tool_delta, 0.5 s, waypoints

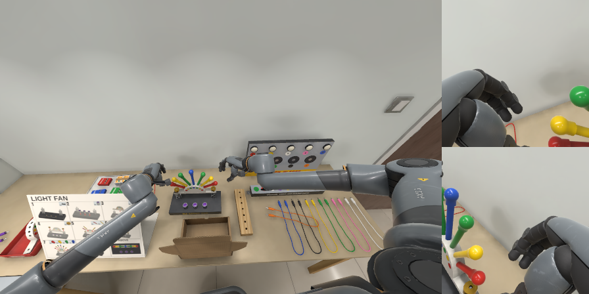R 23 566 437, -36 93 -5, -50 -15 85, 44, tips 17 17 124, 26 77 124, 6 77 124, -13 40 66. L -274 566 416, 5 96 27, 29 25 -92, 44, tips 17 -17 124, 26 -77 125, 6 -77 125, -13 -40 66. Base. Camera 781, 0 67 74, 100 0 0

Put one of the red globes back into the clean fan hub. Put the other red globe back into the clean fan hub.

R480512443523469464500t500500500i500500500r500500500 L482468476483502564499t500500500i500499500m500500500r500500500 B500500500
